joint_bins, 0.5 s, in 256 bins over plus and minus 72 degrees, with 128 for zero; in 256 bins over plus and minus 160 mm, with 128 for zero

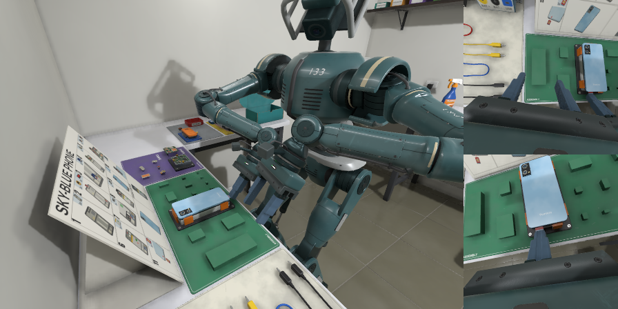R joints 77 6 -106 111 -146 93 112, 410 43 28, 65 0 -76, 0 -100 -1, 0. L joints 71 65 -77 131 -129 72 58, 452 215 114, 56 -11 -82, -19 -98 0, 60. Torso joints 353. Base. Camera 696 536 454, -45 -77 -45, -86 51 -2

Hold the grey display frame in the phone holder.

128 129 129 126 128 126 126 0 128 128 128 128 128 128 128 140 128 128 128 128
